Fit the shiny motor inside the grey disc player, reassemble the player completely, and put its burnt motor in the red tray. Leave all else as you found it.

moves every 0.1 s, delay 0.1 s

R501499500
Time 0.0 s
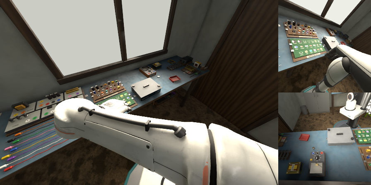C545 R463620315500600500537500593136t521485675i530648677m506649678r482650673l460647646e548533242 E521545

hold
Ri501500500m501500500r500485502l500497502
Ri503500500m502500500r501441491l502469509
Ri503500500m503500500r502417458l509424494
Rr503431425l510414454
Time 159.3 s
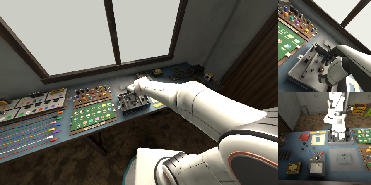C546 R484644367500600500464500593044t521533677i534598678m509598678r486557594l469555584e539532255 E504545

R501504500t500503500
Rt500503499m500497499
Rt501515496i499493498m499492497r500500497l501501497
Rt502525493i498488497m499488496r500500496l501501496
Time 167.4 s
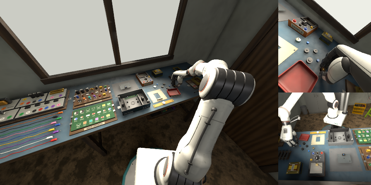C546 R581647418500600500464500593015t520544676i533579678m508582678r486561579l469560572e559547301 E504545

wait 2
Rt501505499i500497499m500497499
R500498499t500501500i500499500m500499500
Rt500499500i500501500m500501500
Rt500499500i499502500m500502500
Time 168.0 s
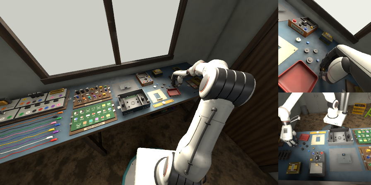C546 R581647418499600500464500593016t520543676i534579678m508582678r486561579l469560572e559547301 E504545

Rt500498500i500503500m500502500
R499498500t500498500i500503500m500503500
R499491499500501499500t501493500i500510500m500510500r500498503l501498503
R497484499500502499500t501495500i500512500r500496505l500498504
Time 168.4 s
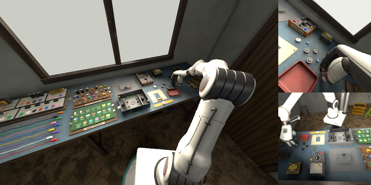C546 R581647418500600500464500593022t520540676i533582678m509586678r486561580l469560572e558547301 E504545

R487484498500506500500t501498501r500497509l501497508
R476490497500512500500t501502501r500499506l500499505
R472494496500516500500t501503501r500500504l500500504
R472495496500517500500t500502500r500500503l501500502
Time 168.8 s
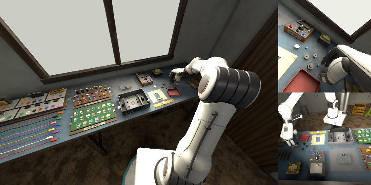C546 R575641417500600500477500597035t521538677i533594678m509594678r486558588l469557580e554543296 E504545

R474496496500517500500r500500503l501500502
R474496496500517500500r500500503l501500502
R476497497500516500500r500500503l500500502
R477498497500516500500
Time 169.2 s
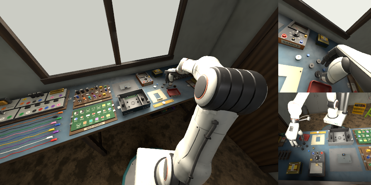C546 R563640416500600500503500600034t521539677i533594678m509594678r486557592l469557583e547539289 E504545

R477498496499516500500l501499501
R476497497499515500500l501499501
R476498497500516500500
R476499496500517500500
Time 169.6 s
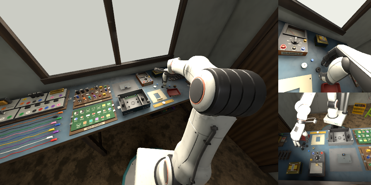C546 R553640415500600499527501596034t521539677i533594678m509594678r486557593l470556584e541537286 E504545

R475498496499517500500
R474498497499516500500
R477498497500513500500
R481499497500509500500
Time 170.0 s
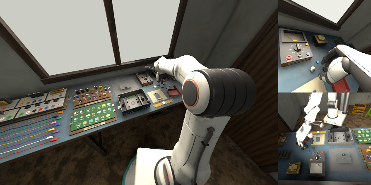C546 R543639414500600500550500587034t521539677i533594678m509594678r486557594l470556584e537537286 E504545

R487499498499506500500
R494500498
hold
R501499499
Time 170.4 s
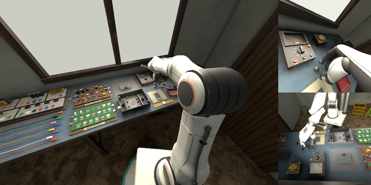C546 R538639413500600499556500583034t521539677i533594678m509594678r486557594l470556584e535538287 E504545

hold
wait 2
R499500500
R498501501
R497502501
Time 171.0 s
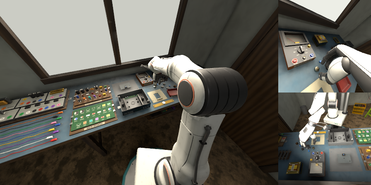C546 R538639413500600499556501583034t521539677i533594678m509594678r486557594l470556584e535538287 E504545

R497503501
R497503501
R498503502
R498502501
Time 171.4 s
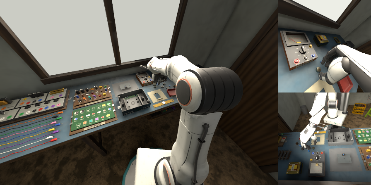C546 R536641414500600499556501583034t521539677i533594678m509594678r486557594l470556584e534538289 E504545

R498503501501500500500
R498503501
R498504500
R498503500
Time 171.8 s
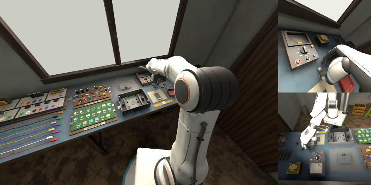C546 R535642415500600500556500583034t521539677i533594678m509594678r486557594l470556584e534539290 E504545

R499503500
R500504500
R500504499
R500504499
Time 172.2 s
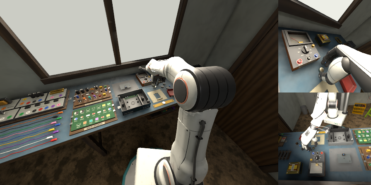C546 R535644416500600500556500583034t521539677i533594678m509594678r486557594l470556584e533539291 E504545

R500503499
R500503499
R501502499
R501501499
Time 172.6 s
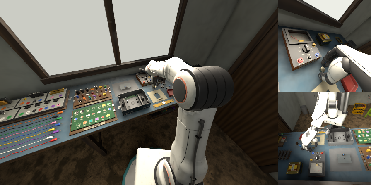C546 R534646416500600500556500583034t521539677i533594678m509594678r486557594l470556584e533540292 E504545

R501501499
R500502499
R500502499
R501499499t501500500
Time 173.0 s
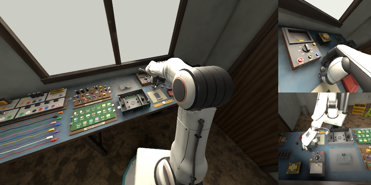C546 R534647416500600500556500583033t521539677i533594678m509594678r486557594l470556584e533540292 E504545

R501499499
hold
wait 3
R500498499t500505500i500494500m500495500
Rt500506500m500494500
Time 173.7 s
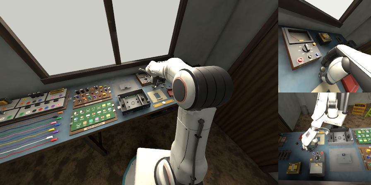C546 R534647416500600500556500583033t521539677i533594678m509594678r486557594l470556584e533540292 E504545

Ri500494500m500494500
Rt500505500i500493500m500494500
Rt500505500i500494500m500494500
Rt500505500i500493500m500494500
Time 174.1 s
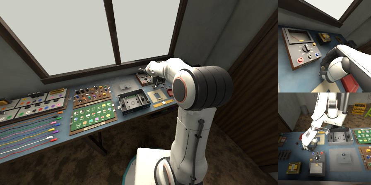C546 R534647416500600500556500583018t522546677i534585679m509586679r486557594l470556584e533540292 E504545

Rt500502499i500498499m500498499
Rt500507498i499497499m500497498r500500499l500500499
Rt501512496i499495498m500495497r500500496l500500496
Rt501515496i499494498m500493497l501501496
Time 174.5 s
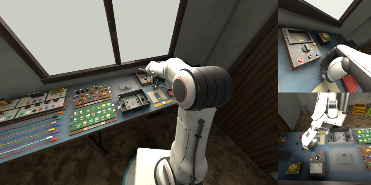C546 R534647416500600500556500583016t522546677i534583679m509585679r486557593l470556584e533540292 E504545

Rt501513496r500500496l501501496
Rt500509498i499496499m500495498r500500496l501501496
Rr500501496
Rr500501496l500501497
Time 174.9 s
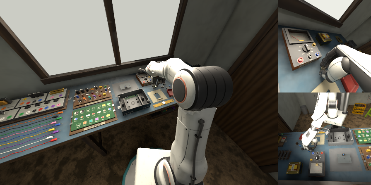C546 R534647416500600500556500583015t522547677i534582678m509585678r486557587l470557578e533540292 E504545

Ri499496498r500501496l500501497
hold
R500498499r500501496l500501497
R500493499
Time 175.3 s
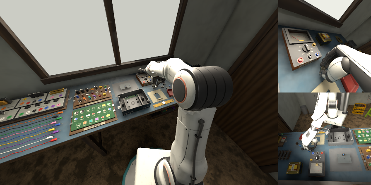C546 R534647416500600500556500583015t522547677i534582678m509585678r486558583l470558575e533540292 E504545

R500487499
R500481499500499500500r499502498l500501499
R499476497500497500500
R494472492500495500500
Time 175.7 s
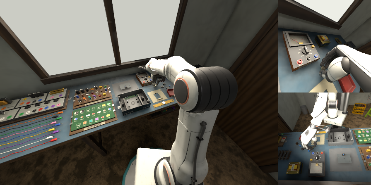C546 R534641415500600500555500583015t522547677i534582678m509585678r486560580l469559573e534539290 E504545

R487473486500493499500
R478478478500489498500
R471483471499484498500
R467490466499482498500t501511497i499495499m500494498r500501500
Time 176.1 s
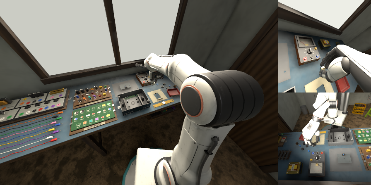C546 R527631408503600500543499590015t522547677i534582678m509585678r486560579l469560572e534536281 E504545

R465495465499482499500t501512496m500494497
R464498464499481499500t501513496i499494498m500493497
R464499464499481499500
R464500463499481499500
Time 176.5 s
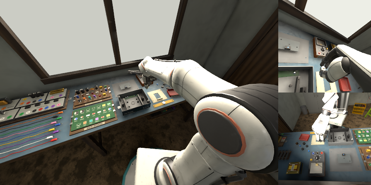C546 R511629393506600501515498599014t522548677i534582678m509585678r486561580l469560572e535533266 E504545

R465500464499481499500
R466502466499482499500
R467505467499483499500
R470509470498484500500
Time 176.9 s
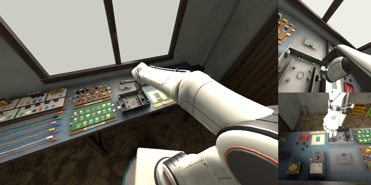C546 R496629378509600503488498599014t522548677i534582678m509585678r486561580l469560572e539532255 E504545

R474514474498485500500
R481518481499489500500
R487521486499493500500
R492522491499495501500
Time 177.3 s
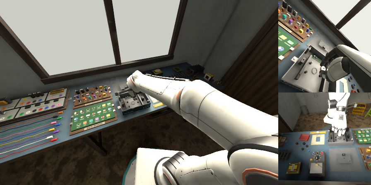C546 R486636368511599504468499595014t522548677i534582678m509585678r486561580l469560572e541532252 E504545

R497519496499496501500
R499514498
R500510499500499501500
R501506500t501511497i499495499
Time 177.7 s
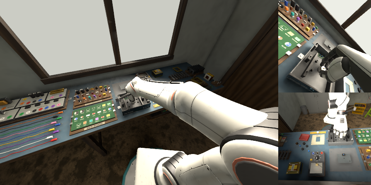C546 R484643366510599504464500593014t522548677i534582678m509585678r486561580l469560572e540532254 E504545

Rt500509498i499496499m499494498
hold
hold
hold
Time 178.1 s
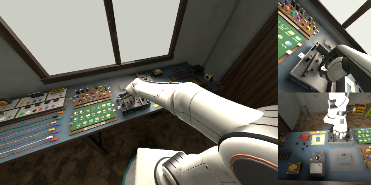C546 R484645366510599504463500593015t522547677i534582678m508585678r486561580l469560572e539532255 E504545

hold
hold
R501499500
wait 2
R501500500
R501501500
R501503500
R501503499
